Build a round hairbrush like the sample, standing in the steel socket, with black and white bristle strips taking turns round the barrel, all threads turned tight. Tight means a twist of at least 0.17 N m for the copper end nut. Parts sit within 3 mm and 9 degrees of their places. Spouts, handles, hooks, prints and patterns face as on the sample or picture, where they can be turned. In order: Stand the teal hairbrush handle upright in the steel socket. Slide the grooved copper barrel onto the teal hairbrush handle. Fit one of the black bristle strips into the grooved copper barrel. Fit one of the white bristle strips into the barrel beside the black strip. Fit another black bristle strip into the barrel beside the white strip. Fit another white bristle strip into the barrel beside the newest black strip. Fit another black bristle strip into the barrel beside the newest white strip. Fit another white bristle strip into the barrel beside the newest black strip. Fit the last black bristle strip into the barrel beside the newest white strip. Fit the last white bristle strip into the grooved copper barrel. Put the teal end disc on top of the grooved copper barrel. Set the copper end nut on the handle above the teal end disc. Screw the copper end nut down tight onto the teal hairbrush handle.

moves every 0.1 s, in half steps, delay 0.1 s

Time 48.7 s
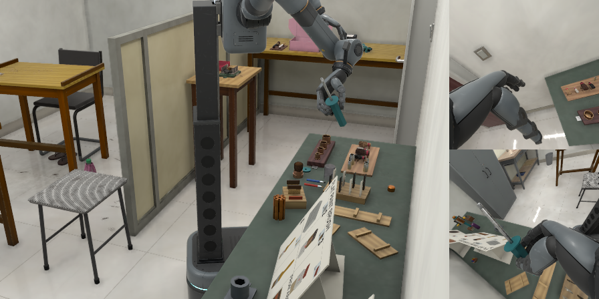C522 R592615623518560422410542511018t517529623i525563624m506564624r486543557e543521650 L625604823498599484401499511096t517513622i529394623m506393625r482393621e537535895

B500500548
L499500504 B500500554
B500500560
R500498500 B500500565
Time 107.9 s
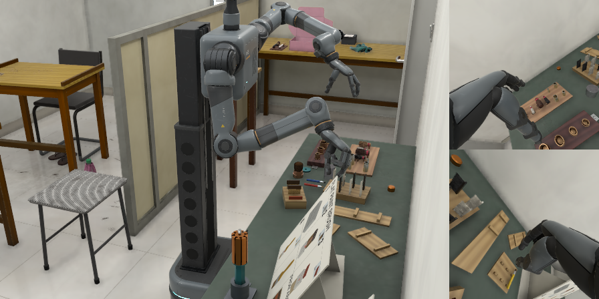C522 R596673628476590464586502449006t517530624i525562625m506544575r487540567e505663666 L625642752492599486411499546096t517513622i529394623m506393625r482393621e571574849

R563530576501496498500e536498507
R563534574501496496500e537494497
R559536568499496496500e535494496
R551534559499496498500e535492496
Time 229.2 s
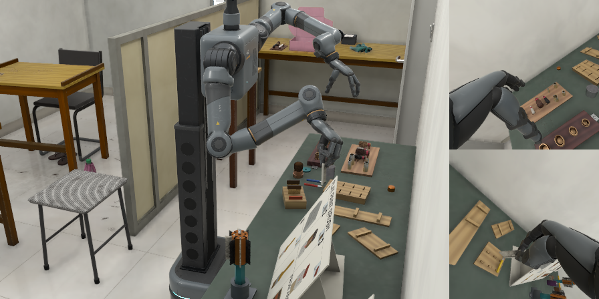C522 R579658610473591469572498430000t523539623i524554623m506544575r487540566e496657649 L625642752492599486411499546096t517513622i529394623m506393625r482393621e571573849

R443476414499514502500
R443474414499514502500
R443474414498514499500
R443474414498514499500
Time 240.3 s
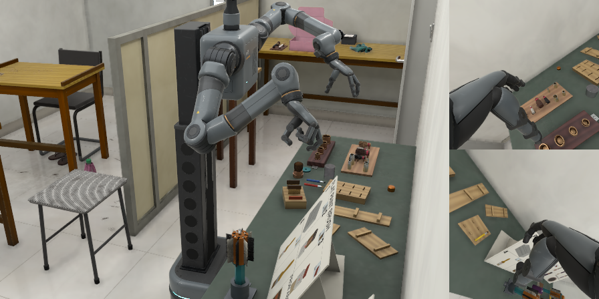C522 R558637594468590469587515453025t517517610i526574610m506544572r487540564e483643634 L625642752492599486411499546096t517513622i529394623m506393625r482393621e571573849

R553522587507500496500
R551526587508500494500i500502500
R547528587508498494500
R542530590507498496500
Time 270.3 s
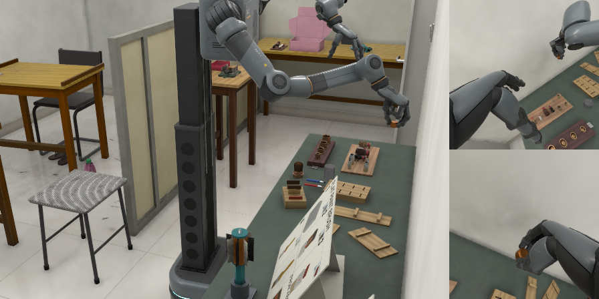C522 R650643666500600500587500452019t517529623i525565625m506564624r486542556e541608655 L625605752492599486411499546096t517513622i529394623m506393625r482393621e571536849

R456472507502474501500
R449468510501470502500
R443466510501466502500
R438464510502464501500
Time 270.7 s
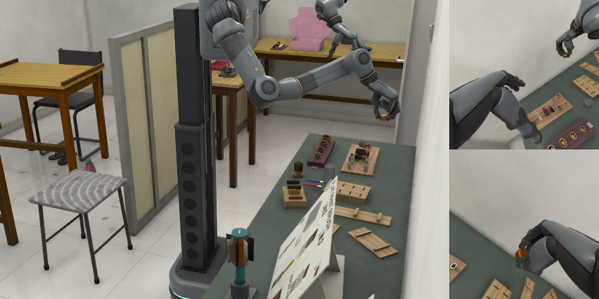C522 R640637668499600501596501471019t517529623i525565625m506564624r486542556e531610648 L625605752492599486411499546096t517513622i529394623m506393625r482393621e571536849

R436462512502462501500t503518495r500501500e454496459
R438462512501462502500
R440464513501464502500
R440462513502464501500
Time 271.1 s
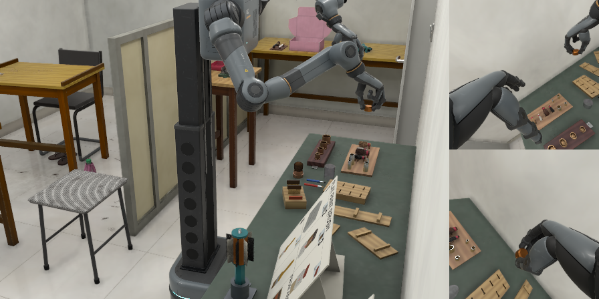C522 R628629670499600501600501496019t518529624i525565625m506564624r486543556e524610641 L625605752492599486411499546096t517513622i529394623m506393625r482393621e571536849

R438462512502462501500
R438462512501462502500
R440466511499466502500
R447470509500470500500
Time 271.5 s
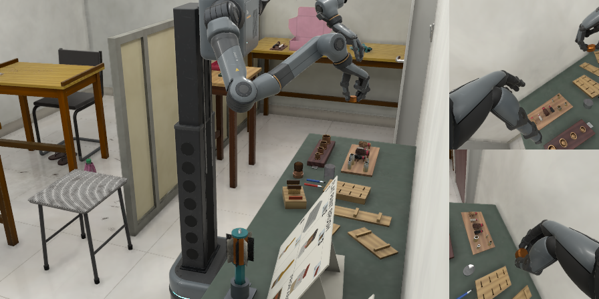C522 R613620673498600501596501527019t518529624i525565625m506564624r486543556e513607634 L625605752492599486411499546096t517513622i529394623m506393625r482393621e571536849

R463478505502478501500
R478486504501486502500t500518495
R491494501
hold
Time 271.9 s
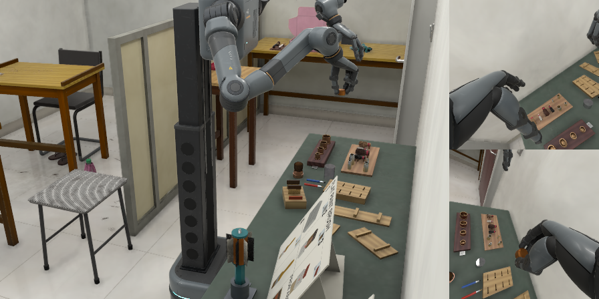C522 R605616675498600501591501541019t518529624i525565625m506564624r486543556e510606632 L625605752492599486411499546096t517513622i529394623m506393625r482393621e571536849

hold
hold
hold
B500500497
B500500491
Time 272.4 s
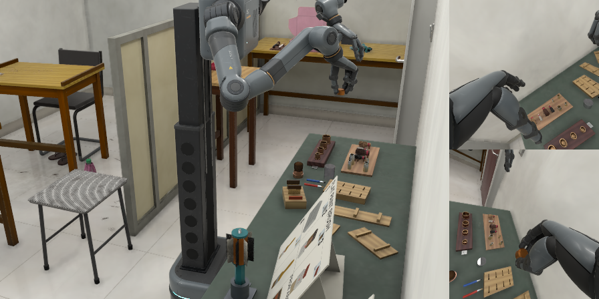C522 R605616675498600501591502541019t517528624i525564625m506564624r486543556e510606632 L625605752492599486411499546096t517513622i529394623m506393625r482393621e571536849

B500500484
B500500477
R499500498 L499500498 B500500472
B500500466
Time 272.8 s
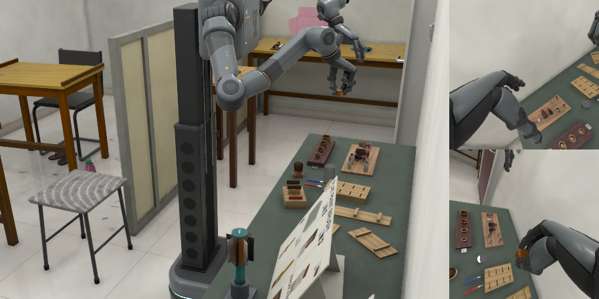C522 R602616669498600501593502536019t517528624i525564625m506564624r486543556e503606631 L626605745491599486414499551096t517513622i529394623m506393625r482393621e578536844

L499500498 B500500461
B500500456
R498500499 B500500451
B500500446
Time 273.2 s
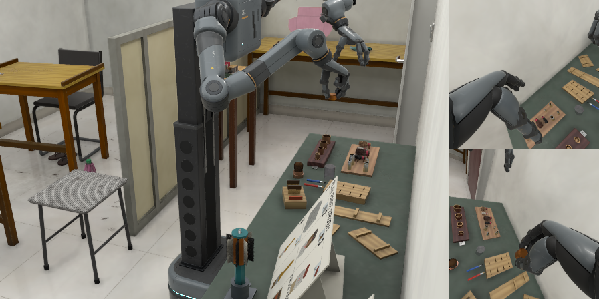C522 R592616657498600502597502524019t517528624i525564625m506564624r486543556e488606632 L625605729489599487421499561096t517513622i529394623m506393625r482393621e591536832

B500500442
R499498498 L499498498 B500500437
B500500432
B500500429
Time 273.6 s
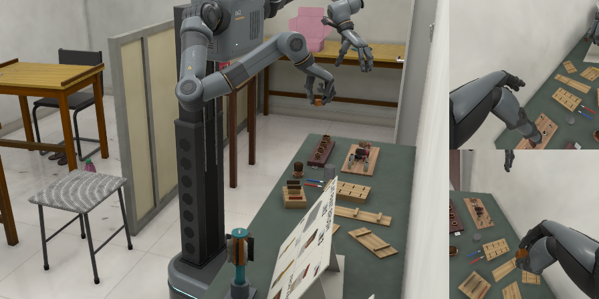C522 R574616641498600502600502506019t517528624i525564625m506564624r486543556e467606636 L621605706487599489434499575096t517513622i529394623m506393625r482393621e607536813

B500500426
B500500423
B500500421
R498500501 B500500419
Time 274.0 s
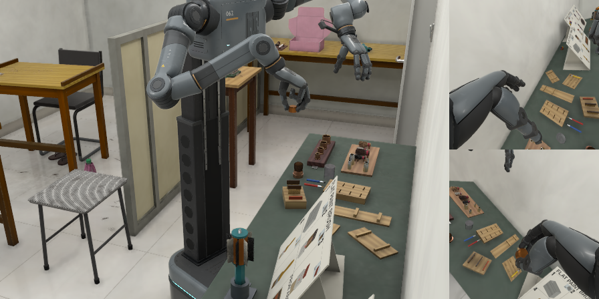C522 R553616628499600503599502486019t517528624i525564625m506564624r486543556e450606642 L611605682485599492450499586096t517513622i529394623m506393625r482393621e617536794

B500500416
B500500416
B500500415
B500500414
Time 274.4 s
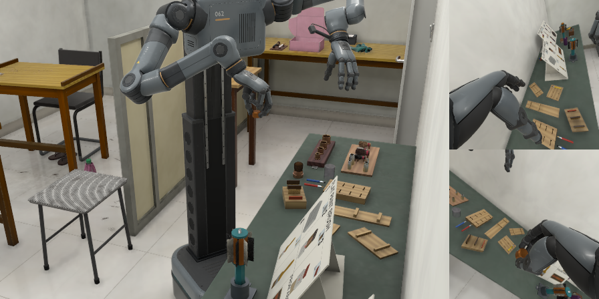C522 R519616617499600503591502459019t517528624i525564625m506564624r486543556e421606663 L590605653484599497476499597096t517513622i529394623m506393625r482393621e628536754

B500500415
B500500416
B500500418
B500500419
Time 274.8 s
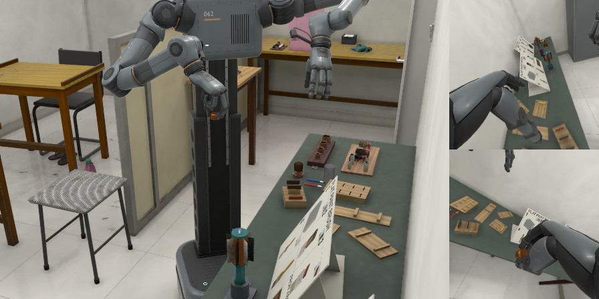C522 R486616616500600503578502437019t517528624i525564625m506564624r486543556e404606685 L564605633483599501502499600096t517513622i529394623m506393625r482393621e627536721

B500500421
B500500424
B500500428
B500500431
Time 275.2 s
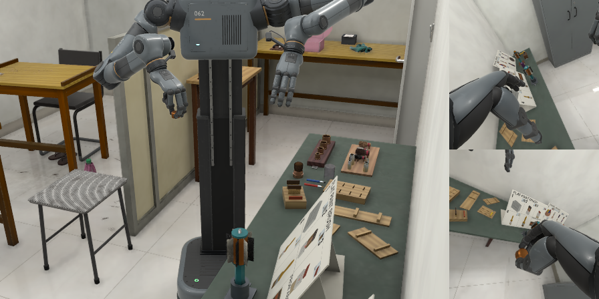C522 R457616623501600503561502421019t517528624i525564625m506564624r486543556e393606709 L537605620484599505525499597096t517513622i529394623m506393625r482393621e618536691

B500500435
B500500438
B500500442
B500500448
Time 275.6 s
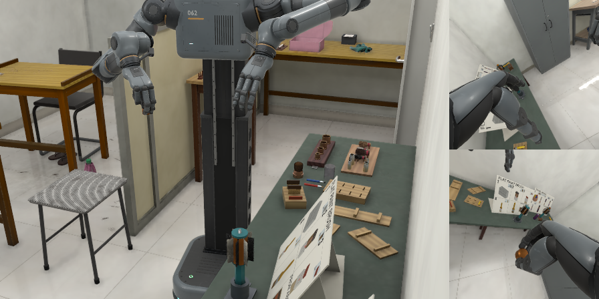C522 R434616633501600503544502410019t517528624i525564625m506564624r486543556e389606730 L512605615485599508544499590096t517513622i529394623m506393625r482393621e606536669

B500500454
R502500499 L502500501 B500500459
B500500465
R502498499 B500500470
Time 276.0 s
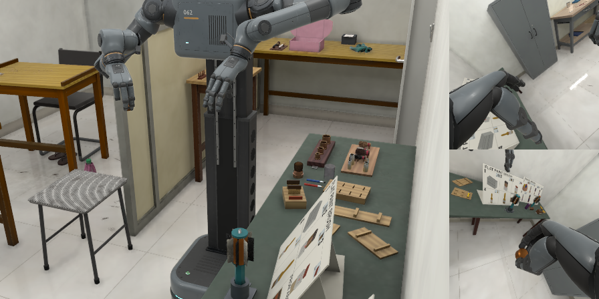C522 R420616643502600502531502405019t517528624i525564625m506564624r486543556e388606744 L494605615487599510556499583096t517513622i529394623m506393625r482393621e596536656

L502500501 B500500476
L502500501 B500500482
R502500501 L504500501 B500500488
B500500494
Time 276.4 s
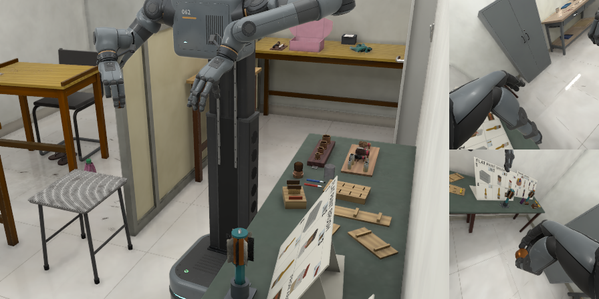C522 R414616649502600502524502403019t517528624i525564625m506564624r486543556e389606750 L486605615487599511561499579096t517513622i529394623m506393625r482393621e591536651

B502500499
B507500500
L499500498 B515500501
B523500501
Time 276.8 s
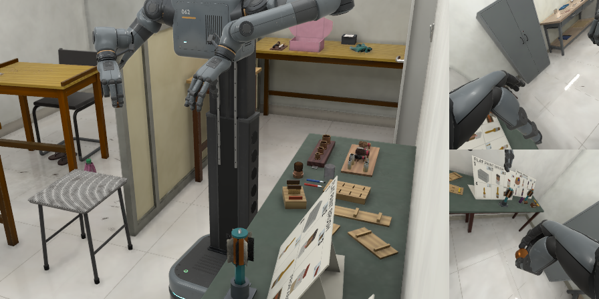C522 R413616648502600502524501403019t517528624i525564625m506564624r486543556e387606748 L485604614487599510562500578096t517513622i529394623m506393625r482393621e589536648

B530500501
B536500500
R497502495 B542500500
B548500501
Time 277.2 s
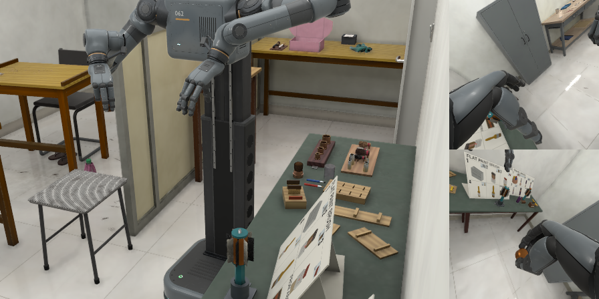C522 R406616635502600502524502403019t517528624i525564625m506564624r486543556e380606734 L478605601487599511562499579096t517513622i529394623m506393625r482393621e582536634

B553500501
B557500501
B560500500
B564500500
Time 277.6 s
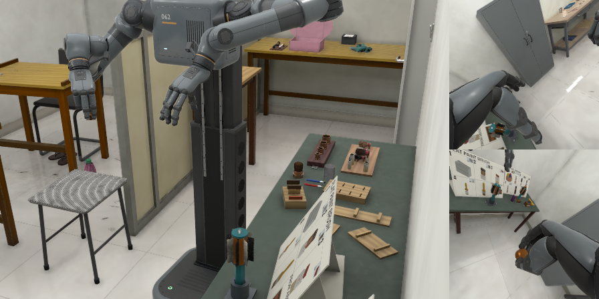C522 R395616614502600502524502403019t517528624i525564625m506564624r486543556e368606711 L467604580487599511562499579096t517513622i529394623m506393625r482393621e571536612

B567500500
B568500501
B568500501
B567500501
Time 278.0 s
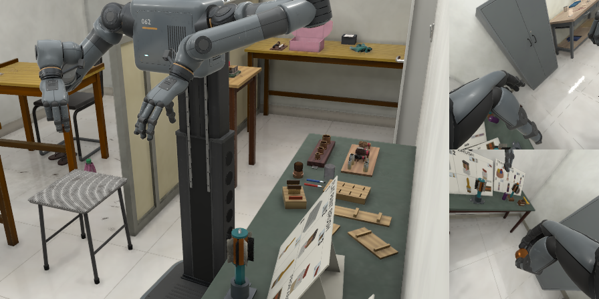C522 R381616587502600502524502403019t517528624i525564625m506564624r486543556e354606685 L453605553487599511562499579096t517513622i529394623m506393625r482393621e557536586

B566500500
B563500500
B561500500
B558500501
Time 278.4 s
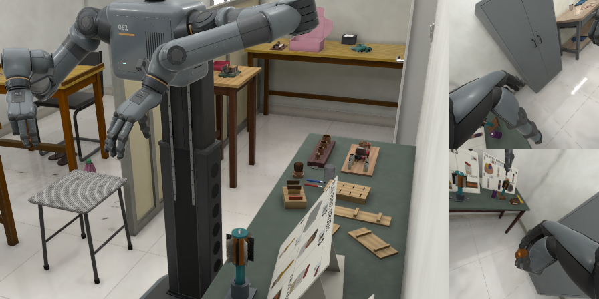C522 R367616561502600502524502403019t517528624i525564625m506564624r486543556e341606660 L440605528487599511562499579096t517513622i529394623m506393625r482393621e544536561

B553500501
B548500501
B543500500
B537500500
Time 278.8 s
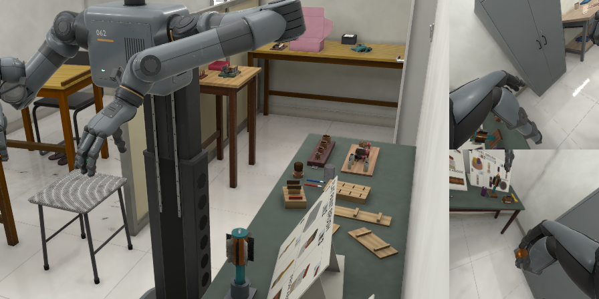C522 R358616542502600502524502403019t517528624i525564625m506564624r486543556e333606644 L430605509487599511561499579096t517513622i529394623m506393625r482393621e536536546

B529500500
B523500500
B516500500
B508500500
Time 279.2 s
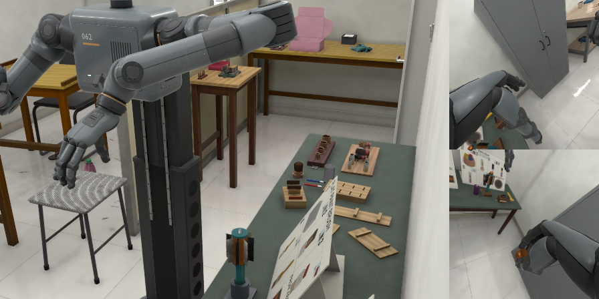C522 R351616530502600502524502403019t517528624i525564625m506564624r486543556e326606630 L423605496487599511561499579096t517513622i529394623m506393625r482393621e529536532

B502500502
B500500508
B499500517
B499500527
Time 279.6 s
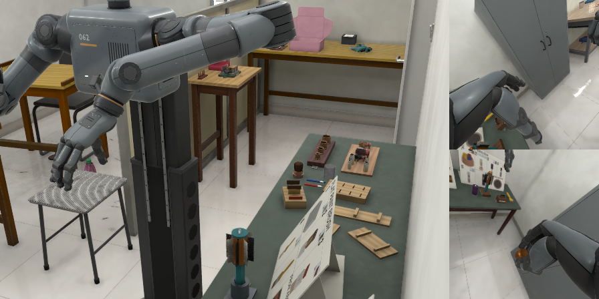C522 R352616528502600502526502403019t517528624i525564625m506564624r486543556e325606628 L425605496487599510560499580096t517513622i529394623m506393625r482393621e530536534

R501500496500498500500 L503502497 B500500536
B501500543
R503500497 B500500550
B500500557
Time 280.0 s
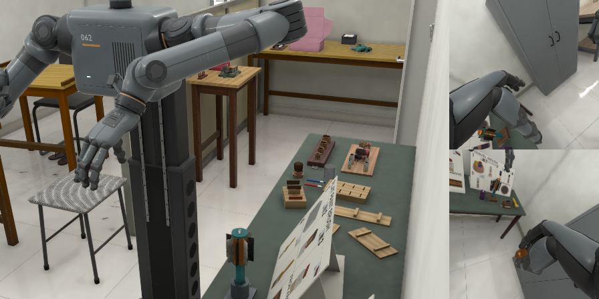C522 R361616520502600502536501407019t517528624i525564625m506564624r486543556e325606618 L437605495486599509552499585096t517513622i529394623m506393625r482393621e538536542

B500500563
L503498503 B500500567
B500500572
R502500501 B500500576
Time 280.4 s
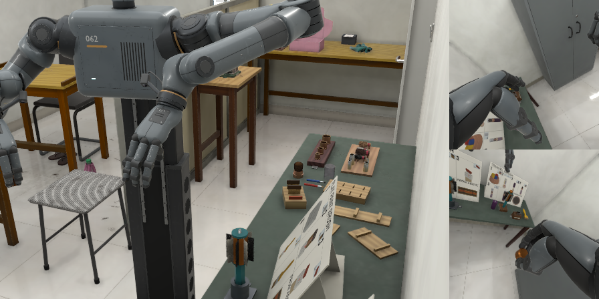C522 R385616507501600503555501416019t517528624i525564625m506564624r486543556e330606591 L465605498485599506533499594096t517513622i529394623m506393625r482393621e554536570

B500500579
B500500581
B500500582
B500500581
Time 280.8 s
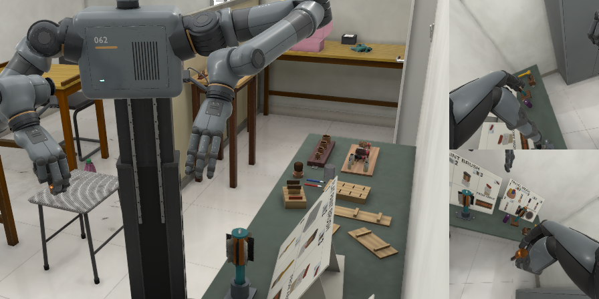C522 R411616498501600503571502430019t517528624i525564625m506564624r486543556e337606572 L490605507484599503512499599096t517513622i529394623m506393625r482393621e562536592

B500500580
B500500578
B500500574
B500500570
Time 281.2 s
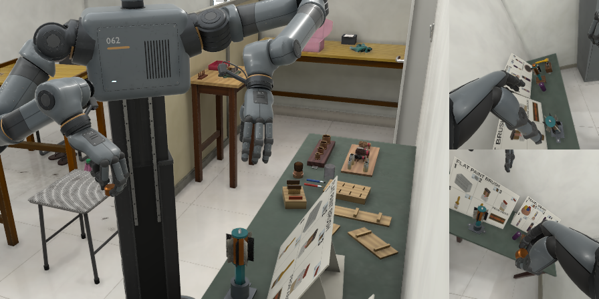C522 R441616496500600503586502449019t517528624i525564625m506564624r486543556e352606550 L516605524483599499488499599096t517513622i529394623m506393625r482393621e565536624

B500500565
B500500559
B500500551
B500500544
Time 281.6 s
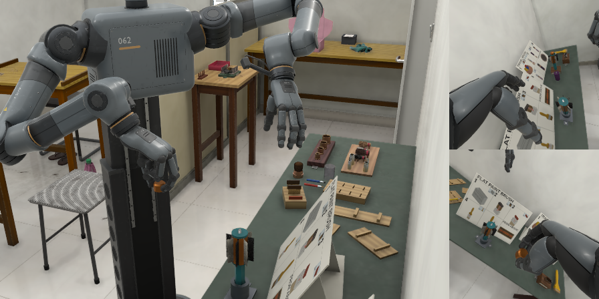C522 R469616501499600503595502469019t517528624i525564625m506564624r486543556e371606532 L536605544484599495466499594096t517513622i529394623m506393625r482393621e561535654

R496500499 B500500537
L497500497 B500500529
B500500520
B500500511
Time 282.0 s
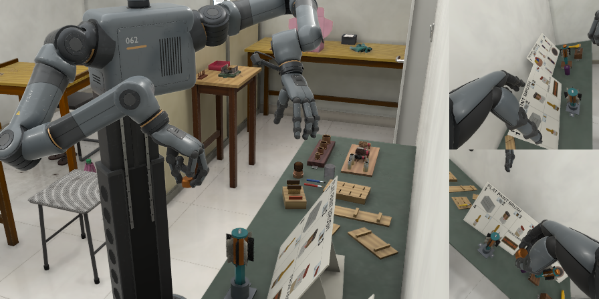C522 R481616505499600503598502480019t517528624i525564625m506564624r486543556e380606527 L543605555485599493457499590096t517513622i529394623m506393625r482393621e557536666

R497500497
hold
hold
R500498500
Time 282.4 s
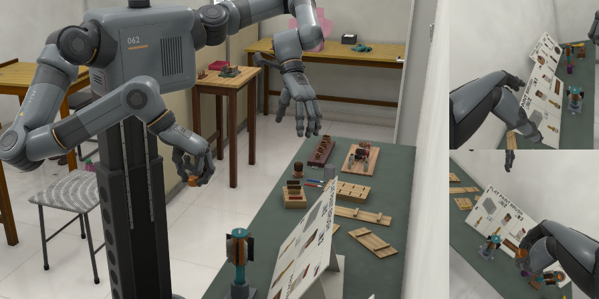C522 R482616505499600503598502481019t517528624i525564625m506564624r486543556e380606526 L544605556485599493455499589096t517513622i529394623m506393625r482393621e557536667

hold
L500500500
hold
hold
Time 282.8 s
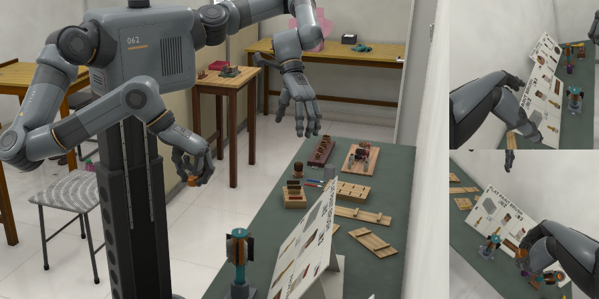C522 R482616505499600503598502481019t517528624i525564625m506564624r486543556e380605526 L544605556485599493456499590096t517513622i529394623m506393625r482393621e557536666

R502502501500496500500
R505504504500490500500
R511506505500480500500
R515508507502472501500
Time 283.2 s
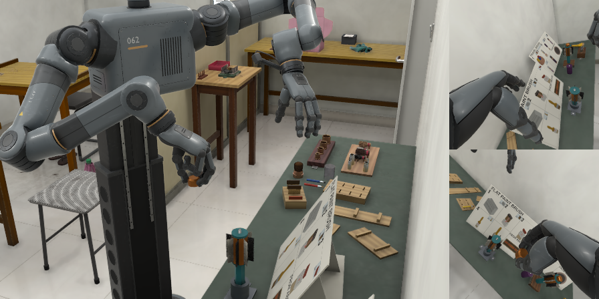C522 R483616505499600503599502484019t517528624i525564625m506564624r486543556e381605526 L544605556485599493456499590096t517513622i529394623m506393625r482393621e557536666

R518512510502468499500
R520514510502464499500
R520514510502462501500
R519514512502462501500
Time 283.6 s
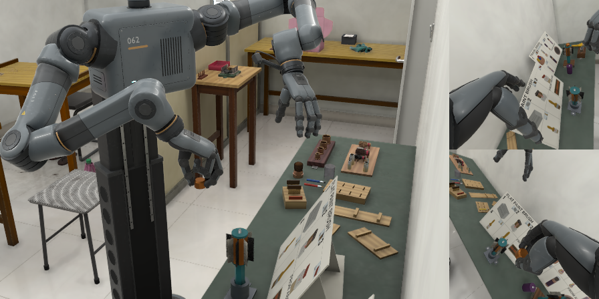C522 R487619507498600504600501508019t517528624i525564625m506564624r486543556e384604523 L544605556485599493456499590096t517513622i529394623m506393625r482393621e557536666

R519514512502464499500
R519514512502464499500
R518514510502468499500
R516512509502472501500
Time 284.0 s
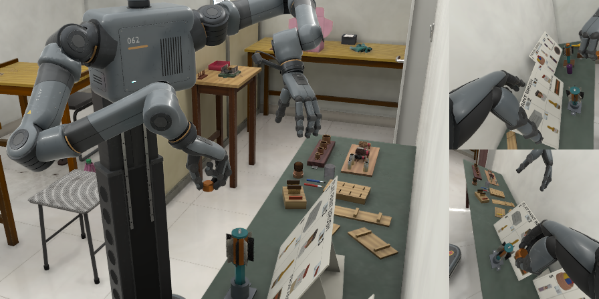C522 R492623510497600505592501539019t517528624i525564625m506564624r486543556e392602519 L544605556485599493455499590096t517513622i529394623m506393625r482393621e557536666

R514512508502474501500
R514510508502474499500
R516512509502470499500
R520516510500466500500
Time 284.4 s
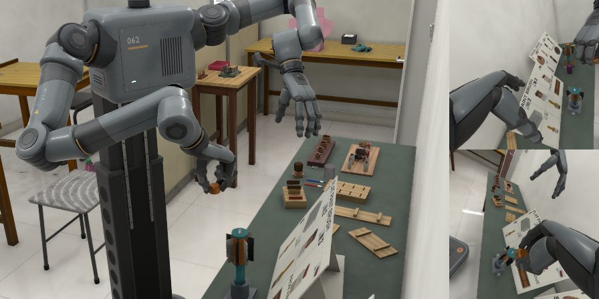C522 R495625512496600506582500558019t517528624i525564625m506564624r486543556e398601517 L544605556485599493456499590096t517513622i529394623m506393625r482393621e557536666

R522518511500464500500
R522518511500464500500
R520518510500464500500
R520518510502464499500
